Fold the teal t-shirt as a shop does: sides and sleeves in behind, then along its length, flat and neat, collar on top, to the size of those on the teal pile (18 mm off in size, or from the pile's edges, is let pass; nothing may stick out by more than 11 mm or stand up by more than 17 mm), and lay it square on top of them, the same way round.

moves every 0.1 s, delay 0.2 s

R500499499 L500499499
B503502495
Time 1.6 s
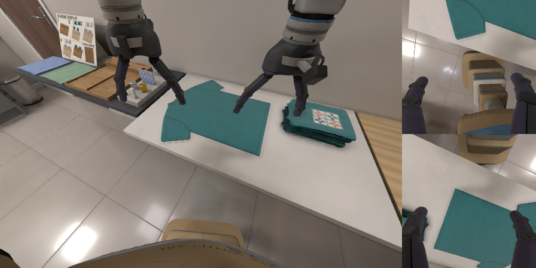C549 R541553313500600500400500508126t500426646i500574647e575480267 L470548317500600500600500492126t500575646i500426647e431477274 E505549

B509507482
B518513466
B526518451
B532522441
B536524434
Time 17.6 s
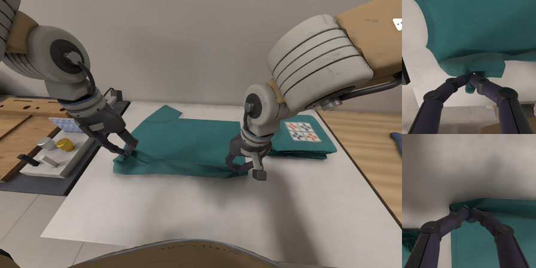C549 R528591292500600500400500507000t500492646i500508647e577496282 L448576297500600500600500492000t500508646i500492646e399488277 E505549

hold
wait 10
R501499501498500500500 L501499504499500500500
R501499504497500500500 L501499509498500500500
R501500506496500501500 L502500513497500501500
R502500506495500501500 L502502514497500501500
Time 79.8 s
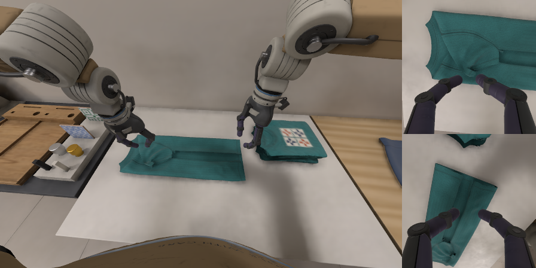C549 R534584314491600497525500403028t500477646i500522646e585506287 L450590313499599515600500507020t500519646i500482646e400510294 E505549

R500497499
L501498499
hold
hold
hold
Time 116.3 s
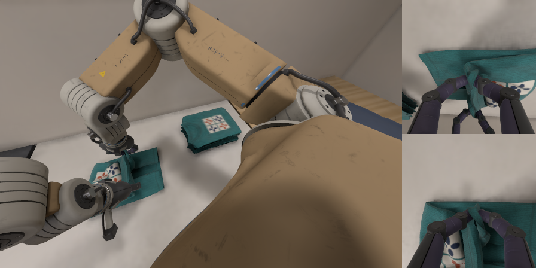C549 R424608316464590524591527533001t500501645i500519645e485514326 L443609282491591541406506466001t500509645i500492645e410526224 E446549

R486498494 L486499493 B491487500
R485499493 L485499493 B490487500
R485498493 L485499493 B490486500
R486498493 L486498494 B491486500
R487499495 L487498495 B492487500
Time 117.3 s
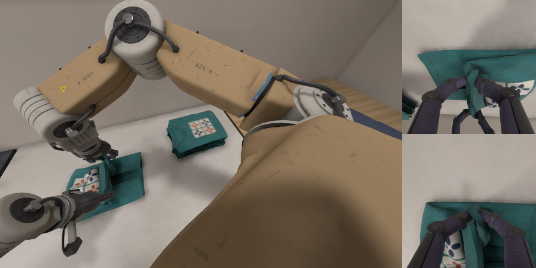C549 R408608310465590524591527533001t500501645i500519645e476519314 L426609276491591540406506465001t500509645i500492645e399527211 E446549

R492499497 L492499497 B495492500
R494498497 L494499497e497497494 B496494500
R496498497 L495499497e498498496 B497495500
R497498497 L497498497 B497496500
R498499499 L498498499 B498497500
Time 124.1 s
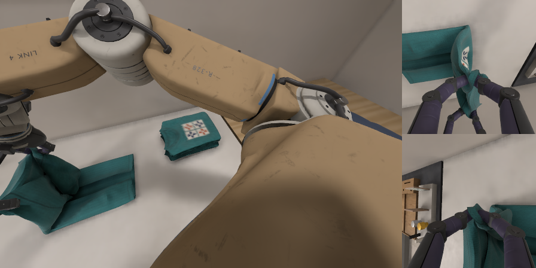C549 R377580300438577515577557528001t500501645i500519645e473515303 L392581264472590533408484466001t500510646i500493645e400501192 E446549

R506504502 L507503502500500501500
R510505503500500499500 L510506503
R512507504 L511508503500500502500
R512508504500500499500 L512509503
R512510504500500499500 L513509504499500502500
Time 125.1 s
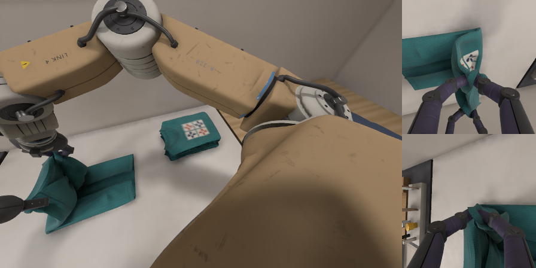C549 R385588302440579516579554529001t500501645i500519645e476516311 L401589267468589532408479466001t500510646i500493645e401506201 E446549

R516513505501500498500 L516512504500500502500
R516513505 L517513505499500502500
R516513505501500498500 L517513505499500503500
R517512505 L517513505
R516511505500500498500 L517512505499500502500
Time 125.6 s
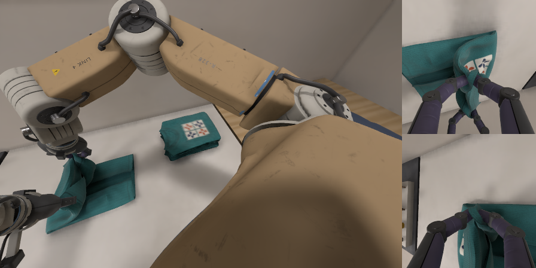C549 R393596305442580517580552530001t500501645i500519645e478517317 L409597269465589530409476466001t500510646i500493645e405510212 E446549

R515512504 L516512504499500502500
R515512504501500498500 L516512504500500502500
R515511505 L515511504500500502500
R514509504 L514510504499500502500
R513508504500500499500 L514510504499500502500
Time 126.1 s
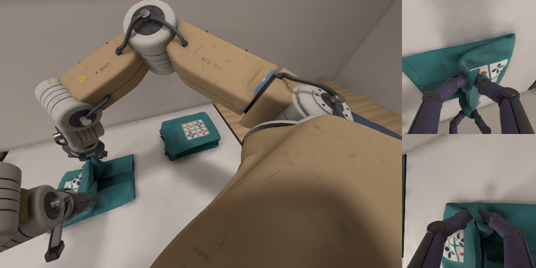C549 R401603308445582517582549530001t500501645i500519645e480519322 L417604272461587529410471466001t500510646i500493645e412515222 E446549

R512508504500500498500e502500503 L513508503
R511507502e501501502 L511506502500500501500
R509506502501500499500 L510506502500500501500e507511508
R507504502 L508505501500501501500e504512506
hold
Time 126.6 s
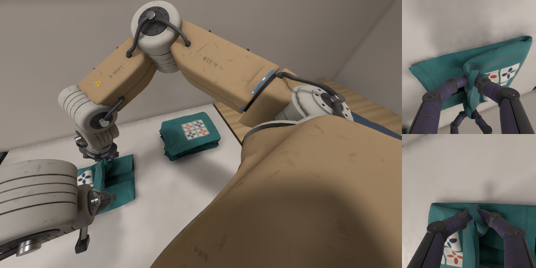C549 R408608310447583517583547530001t500501645i500519645e482520325 L424609275458587528411468467001t500510646i500493645e419519229 E446549

hold
hold
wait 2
R500498498 L500498498
R499498498
L500499498
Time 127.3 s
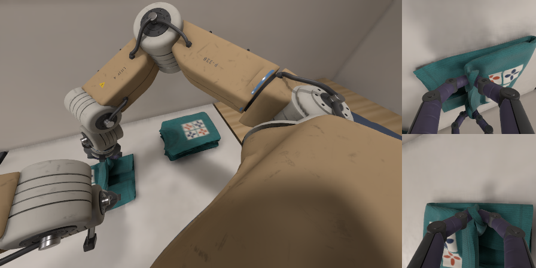C549 R409610311447583518583546531001t500501645i500519645e483521326 L425611275458586528411467467001t500510646i500493645e421521231 E446549

hold
hold
R497495498 L497495498
R494492496500500501500 L493491496500500499500e495488493
R491489495 L490489495e493483490
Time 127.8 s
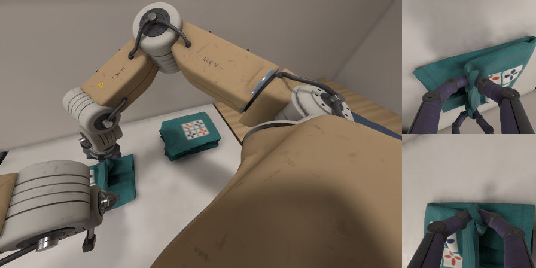C549 R409609311447583518583546531001t500501645i500519645e482521326 L425611275458586528411467468001t500510646i500493645e420521230 E446549

R490488495500500501500 L489489495501500498500e493481488
R488487495500500502500 L488487494e492481486
R487486494499500502500 L487485494501500498500e489485484
R486486494 L486485494500500498500
R486485494500500502500 L484485494500500498500
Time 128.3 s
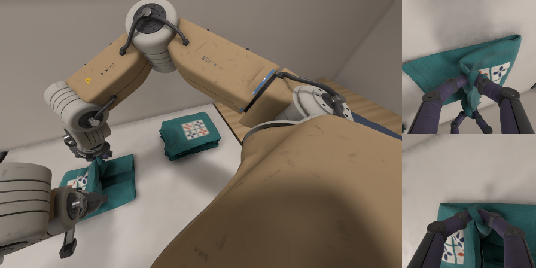C549 R403604309445582518582548530001t500501645i500519645e481519323 L419605273460587529410470467001t500510646i500493645e417512225 E446549

R485484493500500502500 L484484493501500497500
R485484493499500502500 L484483493
R485483493499500502500 L483483493501500498500
R484483494500500502500 L484483494501499497500
R484483494500500502500 L484483494
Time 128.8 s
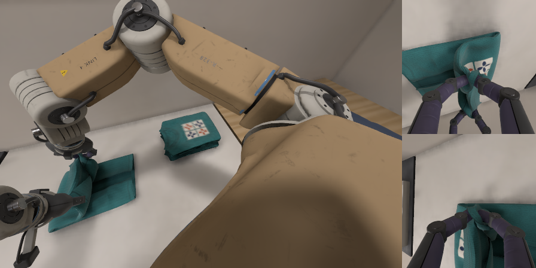C549 R394596306443581516581551530001t500501645i500519645e479517318 L410597270464588530409474467001t500510646i500493645e410507215 E446549

R485484493499500503500 L484484493501500498500
R486484493 L484484494501500498500
R486485494500500502500 L485484494501500498500
R486485495500500502500 L486484495501500498500
R488485495500500502500 L487485495500500498500
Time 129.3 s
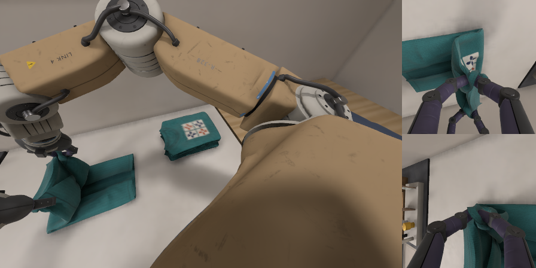C549 R385588302441579516579554529001t500501645i500519645e476516311 L401589267468589532408479466001t500510646i500493645e403503203 E446549

R489486495499500502500 L487486495500500498500
R490488496 L489488496
R492490497500500502500 L491490496501500499500e498496490
R494491497 L493491497
R497494498 L497494498
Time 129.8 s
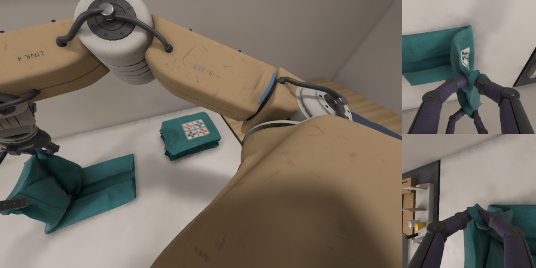C549 R378582300439578515578556529001t500501645i500519645e474516304 L394582264471590533408483466001t500510646i500493645e400501194 E446549

hold
L501498500
hold
hold
hold
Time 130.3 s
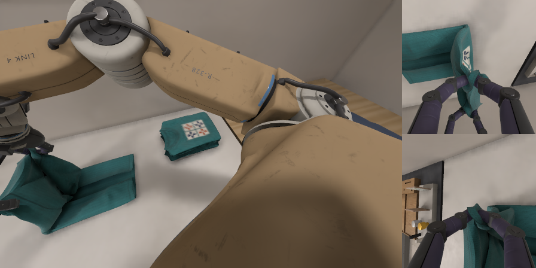C549 R377580299438577515577557529001t500501645i500519645e473516302 L392581264471590533408483466001t500510646i500493645e400500191 E446549

R503499501 L503499501
hold
hold
R503498501
hold
hold
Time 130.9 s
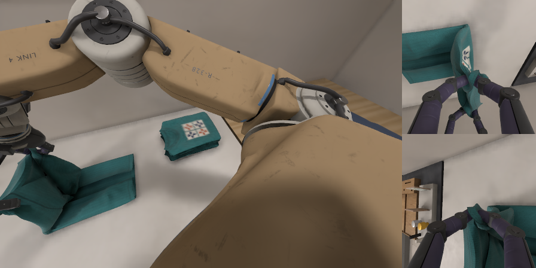C549 R377580299438577515577557529001t500501645i500519645e473516302 L392581264471590533408483466001t500510646i500493645e400500192 E446549

R502499500
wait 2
B504506500
B512517500
R499500499500500499500 L499499499500500499500 B520529500
B527538500
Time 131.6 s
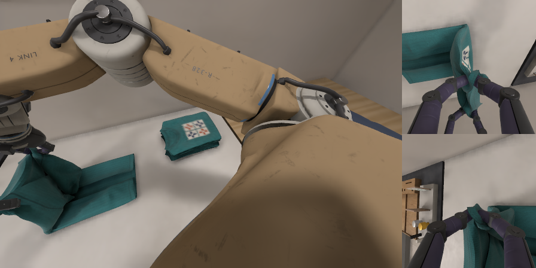C549 R376580300437577515577557529001t500501645i500519645e473516303 L392580264471590533408483466001t500510646i500493645e400500192 E446549

B531543500
B532545500
B528541500
L504497500 B524534500
B516522501
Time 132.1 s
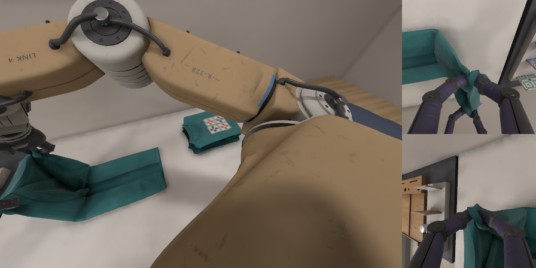C549 R377581300438577515578556529001t500501645i500519645e476516303 L392581264472590533407484466001t500510646i500493645e403500193 E446549

hold
hold
hold
hold
hold
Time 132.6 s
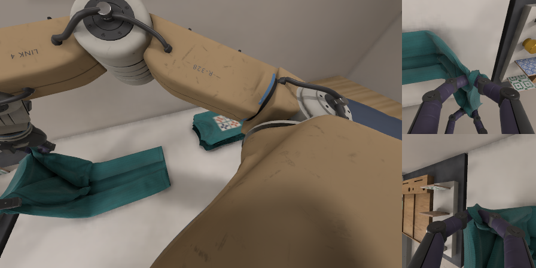C549 R377580300438577515577557529001t500501645i500519645e474515303 L393580264472590533407483466001t500510646i500493645e400500192 E446549

hold
hold
hold
hold
hold
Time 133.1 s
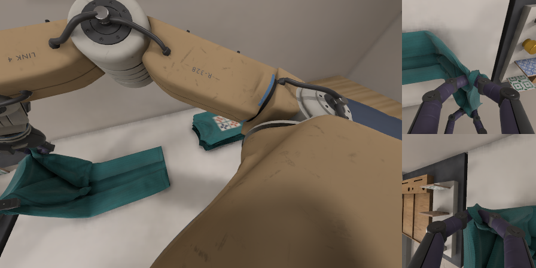C549 R377580300438577515578556529001t500501645i500519645e473516302 L392581264472590533407484466001t500510646i500493645e400500192 E446549

R502499500
R503499500 L503499500 B501501500
R505499501 L504499501 B502503500
R506499502 L505499502 B502504500
R507499502 L506498502 B503504500
R508498502 L508498502 B504505500
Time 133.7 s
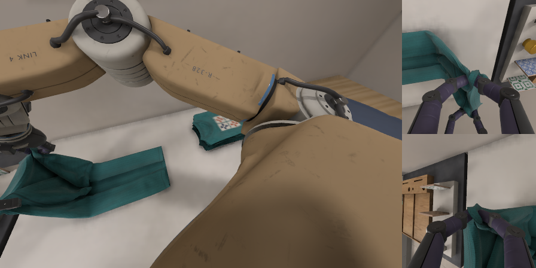C549 R377580300438577515577556529001t500501645i500519645e473516303 L393581264472590533407484466001t500510646i500493645e400500192 E446549

R509498503 L509499503 B504507500
R510498503 L510499502 B505508500
R511498503 L511498502 B506508500
R512499503 L512498504 B506509501
R514499505 L513499505 B507510501
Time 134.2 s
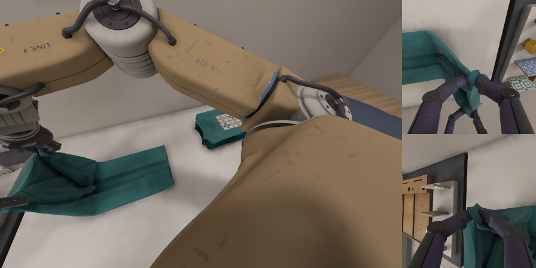C549 R381580301438577515577556529001t500501645i500519645e475513308 L396581266472590533407484466001t500510646i500493645e401500194 E446549

R515499504 L514499504 B508511500
R514499505 L514499504 B508512500
R514499505 L514498504 B508512500
R515498504 L516498504 B508513500
R517498505 L517499505 B509514500
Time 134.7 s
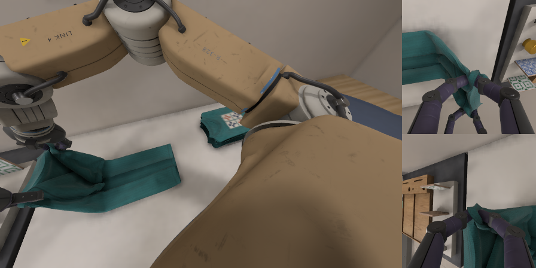C549 R388581304438577515577556529001t500501645i500519645e479511314 L403581268472590533407484466001t500510646i500493645e404499199 E446549

R516498505 L516499505 B509513500
R516499506 L515499505 B509513500
R517499506 L517498505 B509514500
R517499505 L517498505 B509514500
R517499504 L517499505 B510514501
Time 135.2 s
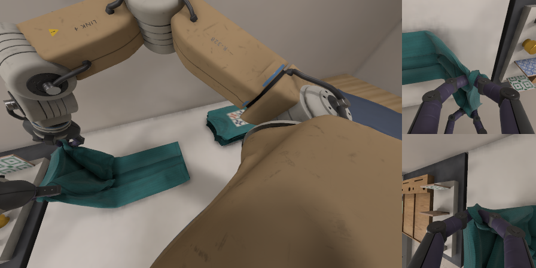C549 R396580307438577515577557529001t500501645i500519645e484508321 L411581271472590533407484466001t500510646i500493645e408498204 E446549

R516498505 L516499505 B510514501
R516499505 L516499505 B509514500
R516499504 L516498504e510497509 B509513500
R515498504 L515498504 B509513500
R515498505 L515499504 B508513500
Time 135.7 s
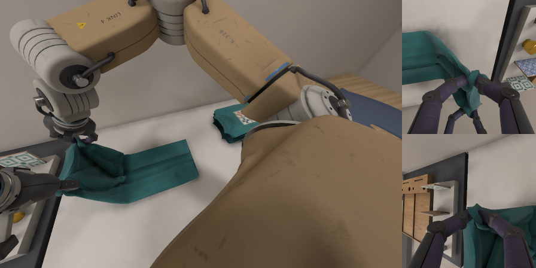C549 R404580310438577515577557529001t500501645i500519645e490507327 L419581274472590533407484466001t500510646i500493645e413497210 E446549

R514499504 L514499504 B508512500
R513499503 L513498503 B508511500
R512499504 L512499503 B507510500
R511499503 L512499503 B506510500
R511498503 L511498503 B506509500
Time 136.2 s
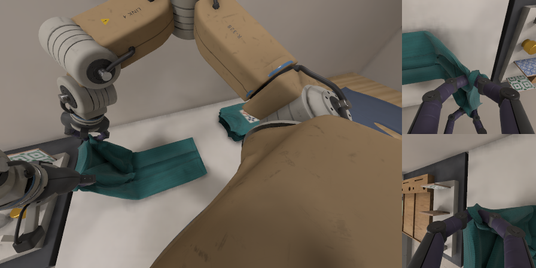C549 R412580312438577515577557529001t500501645i500519645e495506332 L427581277472590533407484466001t500510646i500493645e418496215 E446549

R509498502 L509499501 B505508500
R508499502 L508499502 B504507501
R507499501 L507498501 B504506500
R506498501 L506498501 B504505500
R504498501 L504499501 B503503500
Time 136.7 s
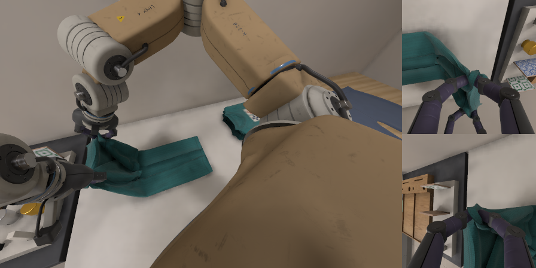C549 R417580314438577515577556529001t500501645i500519645e499505335 L432581278472590533407484466001t500510646i500493645e421496218 E446549

R503499499 L503499500 B502502500
R503499499 L503499499
hold
hold
hold
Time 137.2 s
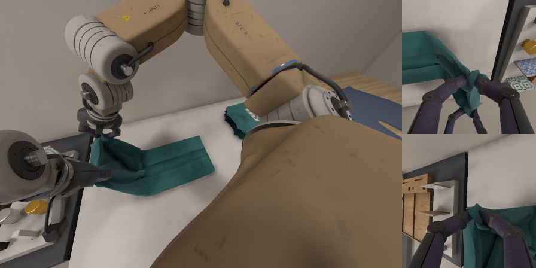C549 R419581315438577515577556529001t500501645i500519645e500505336 L434581279472590533407484466001t500510646i500493645e423496219 E446549

R497502498501500499500 L497502498
R495506496501500497500 L494506496501500499500
R493508495501500496500 L492509495501500498500
R492509495502500496500 L492510495
R491511496502500496500 L491511495500500499500
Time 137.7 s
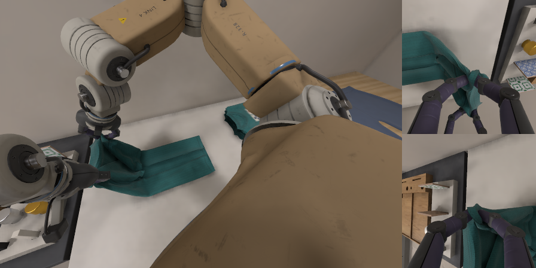C549 R417582314440578515579555529001t500501645i500519645e498506335 L432582279472590533407484466001t500510646i500493645e421497218 E446549

R491512496502500496500 L490512495501500498500
R490513495502500495500 L489514495501500498500
R490514494502500495500 L489515494501500498500
R489515494502500495500 L489516494501500498500
R490515495502500495500 L489516495501500498500
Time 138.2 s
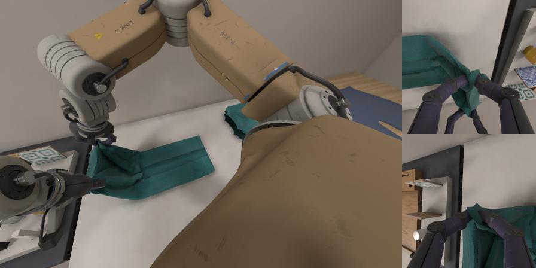C549 R412589313447583518583547531001t500501645i500519645e490509329 L427590277475591534407488466001t500510646i500493645e414502217 E446549

R490516495503500494500 L489516495501500498500
R491517495503500494500 L489517495501500498500
R491517495502500495500 L490517495501500498500
R492517496502500495500 L491517495501500497500
R493516496502500495500 L491517496
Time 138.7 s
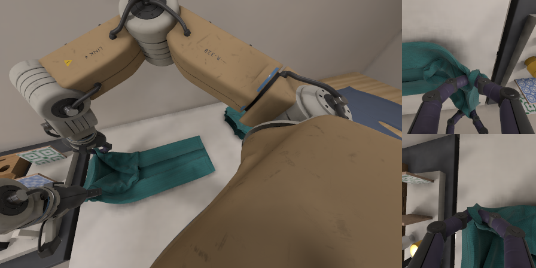C549 R407599311456587522588536532001t500501645i500519645e480515320 L421599275479591536406492466001t500510646i500493645e407510213 E446549

R493516496502500495500 L492517496501500498500e491514495
R494516497502500495500 L493515496501500498500e492511494
R495515498503500495500t500510495 L494515496501500498500
R496513498502500496500 L495514497501500498500t500488495
R498510498501500497500 L496512498
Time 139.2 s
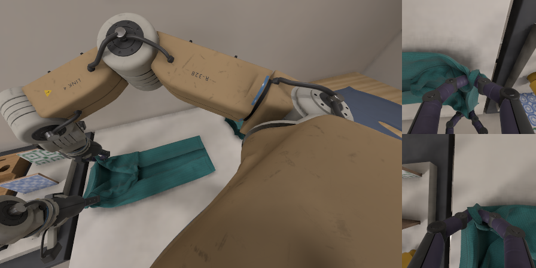C549 R402609309466591524591525533001t500501645i500519645e473523309 L416609273483591537406497465001t500510646i500493645e401517210 E446549

R500505499501500499500i500485495e496514495 L498506499
Re499519502
Re501520505 L502499500
Re499522504
Re500521503
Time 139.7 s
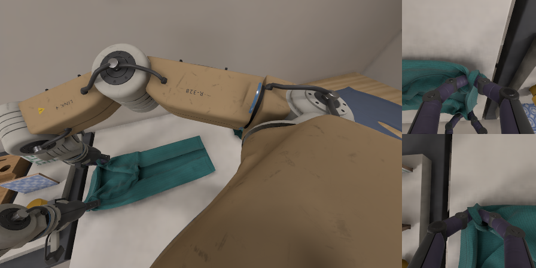C549 R401614308470592526592520534001t500502645i500519645e471531304 L414615272485591538406499465001t500510646i500492646e399522209 E446549

R502499500t500511494i500483494e500519501
Rt500510495i500485495e500517499
Re501515500
Re501516499
Re501516498
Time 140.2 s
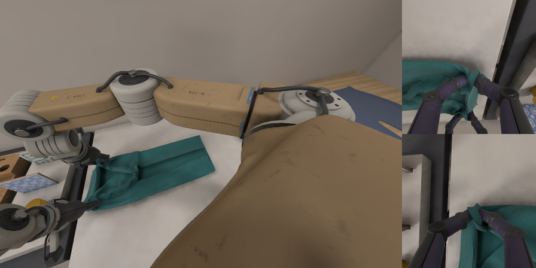C549 R401613308470592526592520534001t500502645i500519645e471541306 L414615272485591538406499465001t500510646i500492646e399521208 E446549

Rt500511494i500482494e502517499
Re502517499
Rt500513492i500479492e503518499
Rt500516490i500475489e504520499
Rt500514492i500478491e504520497
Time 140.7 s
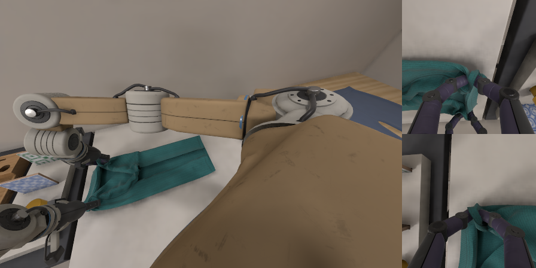C549 R401614308470592526592520534001t500502645i500519646e472549307 L414615272485591538406499465001t500510646i500492646e399522208 E446549

Rt500516490i500475489e505521496
Rt500519488i500470486e506523495
R501502499501500499500t500521486i500467483 L500501499
R500508499502500498500t500522484i500465481e500504496 L498506498501500499500
R499506499502500499500t500519487i500470485e500501498 L498506499
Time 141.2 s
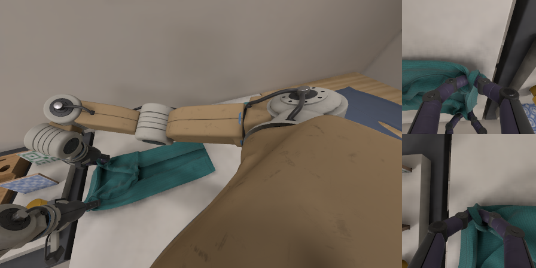C549 R401614308470592526592520534001t500502645i500519646e474561305 L414615272485591538406499465001t500510646i500492646e399522208 E446549

Rt500514492i500478491e500500499 L500502499
Rt500509495i500485495
hold
hold
Ri500484494
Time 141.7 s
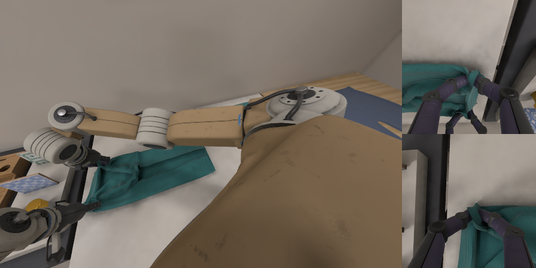C549 R400617308472592528592517534001t500502645i500519646e474562303 L413617272486591538406500465001t500509646i500492646e398524207 E446549

hold
L500499500
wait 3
R504499501 L503498500 B501501500
R507499502 L506498501 B503504500
R510499503 L508499503 B504507500
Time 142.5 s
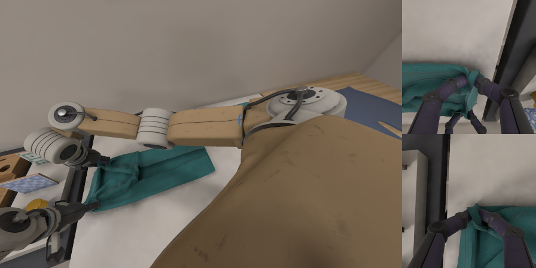C549 R400617308472592528592517534001t500502645i500519646e474562304 L413617272486591538406500465001t500509646i500492646e397524207 E446549

R511498503t500511494 L510499503 B506508500
R512498502t500513493i500480492 L512498503 B506509500
R512499503t500516491i500476490 L511498503 B506509500
R509498502t500518489i500472487e503508499 L509499501 B505507500
R506499501t500520486i500469484e502506497 L506499501 B503504500
